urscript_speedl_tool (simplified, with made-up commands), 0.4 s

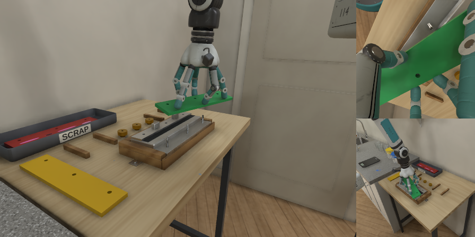R 57 134 593, -3 100 7, -65 -7 76, 55, tips 0 -32 146, 100 -33 140, 22 30 146, -22 30 146, -89 -29 145. Base. Camera 258, 1 32 95, 100 -3 0

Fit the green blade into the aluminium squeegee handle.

speedl(in_tool([0.100, -0.143, 0.045, 0.37, 0.02, -0.69]), a=5)
rq_move(190)
set_thumb([0.000, 0.000, 0.000])
set_index([0.000, 0.000, 0.000])
set_middle([0.000, 0.000, 0.000])
set_ring([0.000, 0.000, 0.000])
set_little([0.000, 0.000, 0.000])
set_base([0.000, 0.000, 0.000])
